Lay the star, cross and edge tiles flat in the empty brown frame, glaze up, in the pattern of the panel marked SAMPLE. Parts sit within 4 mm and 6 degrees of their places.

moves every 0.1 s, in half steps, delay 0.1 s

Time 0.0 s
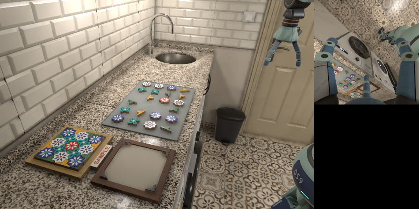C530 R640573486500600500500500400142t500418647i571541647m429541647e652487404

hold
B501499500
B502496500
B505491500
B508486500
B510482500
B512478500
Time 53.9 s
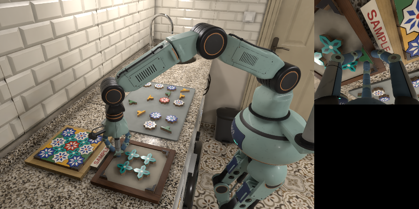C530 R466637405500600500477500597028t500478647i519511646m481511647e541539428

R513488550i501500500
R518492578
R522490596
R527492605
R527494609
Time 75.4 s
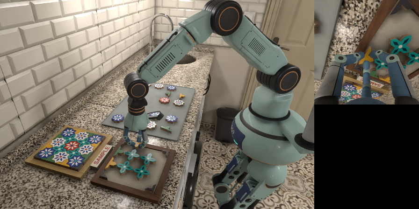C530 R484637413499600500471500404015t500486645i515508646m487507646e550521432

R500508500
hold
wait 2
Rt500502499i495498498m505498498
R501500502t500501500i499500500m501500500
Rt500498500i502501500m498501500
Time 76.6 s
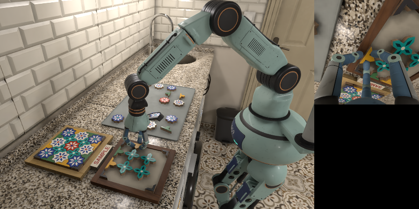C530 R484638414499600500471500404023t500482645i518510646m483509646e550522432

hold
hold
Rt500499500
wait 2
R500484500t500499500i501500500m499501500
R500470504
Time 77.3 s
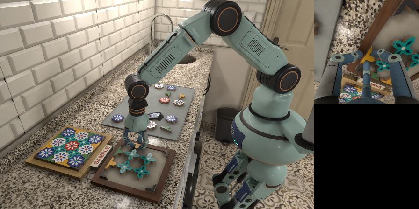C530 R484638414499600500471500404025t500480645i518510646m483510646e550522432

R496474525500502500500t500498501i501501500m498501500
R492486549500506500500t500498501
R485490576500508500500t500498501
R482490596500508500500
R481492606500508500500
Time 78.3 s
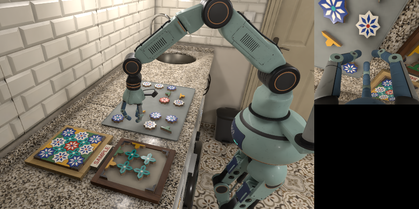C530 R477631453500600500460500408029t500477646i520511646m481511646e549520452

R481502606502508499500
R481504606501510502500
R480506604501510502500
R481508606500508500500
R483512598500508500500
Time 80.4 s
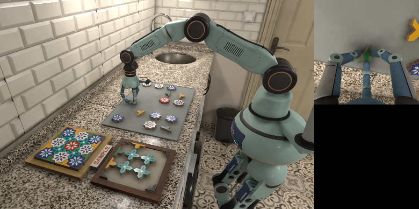C530 R469640503500600500447500415029t500477646i520511646m481511646e542538477

hold
hold
Rt500504500i496498500m503498500
hold
Rt500504500
Rt500504500i496498500m503498500
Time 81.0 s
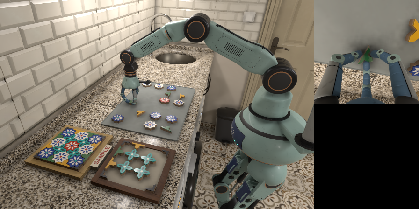C530 R469640503500600500447500415023t500480646i517510646m483510646e542538477

Rt500504500i496498500m503498500
Rt500504500m504498500
Rt500502499i497498498m503499499
Rt500504497i493496496m507497496
Rt500508496i489494494m511494494
hold
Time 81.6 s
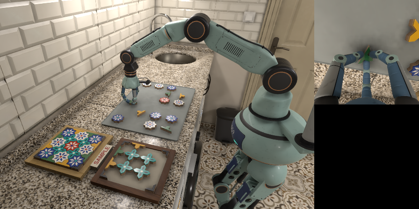C530 R469640503500600500447500415018t500483646i514508646m485508646e542538477

Rt500507497m509495495
Rt500506497
hold
hold
R500480500
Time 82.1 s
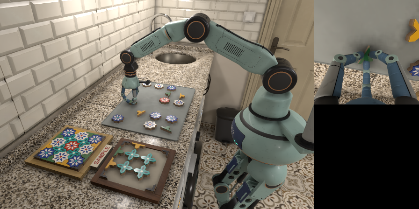C530 R469640503500600500447500415016t500484646i514508646m485508646e542538477

R501462497
R507458477
R516468451500496500500
R525476428500494500500
R530480408500492500500
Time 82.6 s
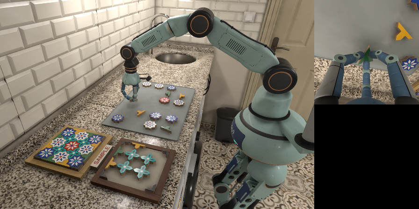C530 R470633498500600500447500415016t500484646i514508646m485508646e544531474

R532484400500492500500
R532490400500492500500
R532494400499492498500
R531496403499492498500
R531498403500492500500
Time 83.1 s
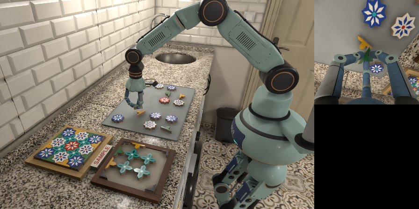C530 R479629471499600501454500411016t500484646i514508646m485508646e550519460

R534498399500494500500
R532500400499494498500
R531500398499492498500
R533504402499492498500
R532504400498492501500
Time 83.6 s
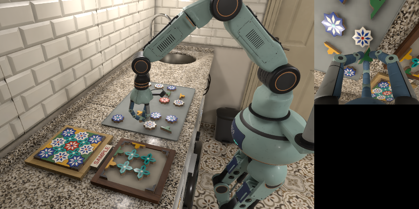C530 R487629445500600501460501408016t500484646i514508646m485508646e555513448

R532506400498492501500
R533508402499492498500
R530510408499492498500
R527512419500492500500
R520512439500494500500
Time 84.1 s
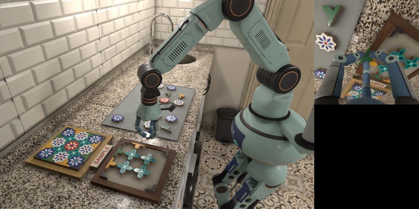C530 R496631418500600501467501406016t500484646i514508646m485508646e559511435

R515510459497496499500
R507508480497498499500i489496495m510496496
R501508495
hold
hold
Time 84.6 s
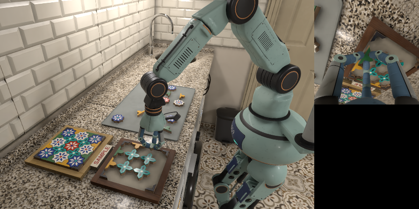C530 R499634408500600500470500405016t500485645i514508646m485508646e559513430

R500500500
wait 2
R500502500
R501504497
R501508497500498500500
R500510500
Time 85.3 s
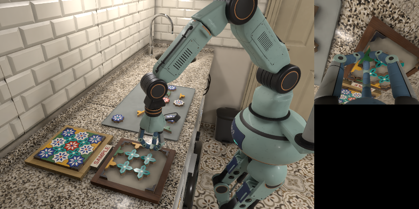C530 R499635408500600500470500404016t500485645i514508646m485508646e558513430

R501510502
R500510500
R500510500
R500512500t500505498m511496495
R500508500
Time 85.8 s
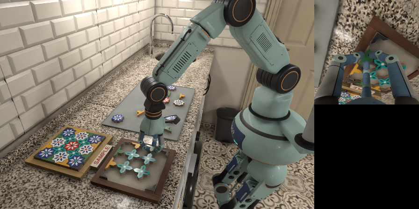C530 R499637408500600500471500404016t500485645i514508646m485508646e557514430

hold
R500500500
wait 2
Rt500503499i495498498m506498498
R501500502t500500499i499500500m501500500
Rt500498500i502501500m498501500
R500500504t500496500i503502500m497502500
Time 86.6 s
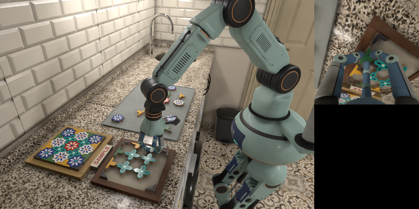C530 R499638408500600500471500404018t500484646i514508646m485509646e557515429

R500500504
Rt500498500
R501500502t500499500i502501500
Rt500498501
hold
Rm499501500
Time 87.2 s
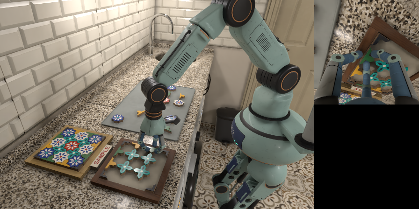C530 R499638409500600500471500404026t500479646i518511646m482510646e557514430

Ri501500500
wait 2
R500482500t500498500i501501500m499500500
R500468504500502500500
R504474523500512500500t500499500
R508488549500522500500
R512492579500530500500
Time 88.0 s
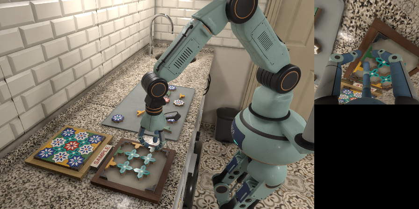C530 R500634411500600500468500405030t500477647i520511646m480511647e559512432

R515492596500534500500
R518492601502536499500
R517494604502536499500
R516494606500538500500
R516496602500536500500
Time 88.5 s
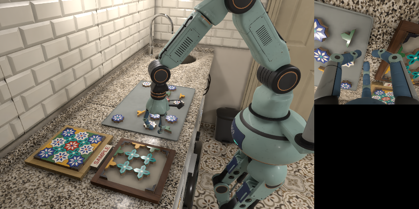C530 R504632436500600500440500420030t500477647i520512646m480511647e563506444

R516498602502536499500
R517498604502536499500
R516498602502536499500
R517500604502536499500
R519500603502534499500
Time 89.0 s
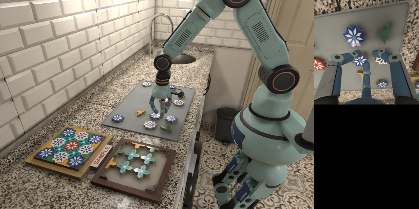C530 R509631464500600500416500445030t500477647i520512646m480511647e566504457

R519500603503536501500
R517502604503536501500
R517504604500536500500
R516504602500536500500
R515504605502536499500
